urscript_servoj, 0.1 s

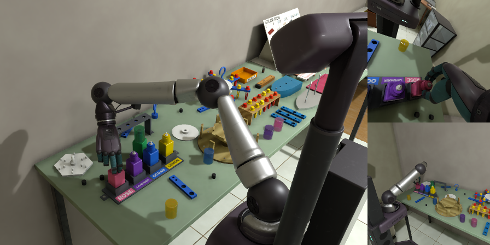R joints 19 62 64 64 -19 97 -113, 533 145 110, 0 0 -100, -84 54 0, 26, tips 15 26 125, 24 68 125, 7 67 125, -10 40 66, -21 39 59. Torso joints 605. Base. Camera -188 667 880, 53 -63 -56, -74 -67 5
servoj([0.3376, 1.0792, 1.1188, 1.1101, -0.3358, 1.6926, -1.9683])
rq_move(185)
set_thumb([0.015, 0.026, 0.125])
set_index([0.024, 0.068, 0.125])
set_middle([0.007, 0.067, 0.125])
set_ring([-0.010, 0.040, 0.066])
set_little([-0.021, 0.039, 0.059])
set_torso([0.605])
set_base([0.000, 0.000, 0.0000])

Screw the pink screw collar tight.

servoj([0.3470, 1.0741, 1.1181, 1.1209, -0.3257, 1.6744, -1.9462])
rq_move(191)
set_thumb([0.015, 0.026, 0.124])
set_index([0.024, 0.064, 0.125])
set_middle([0.005, 0.068, 0.125])
set_ring([-0.010, 0.040, 0.065])
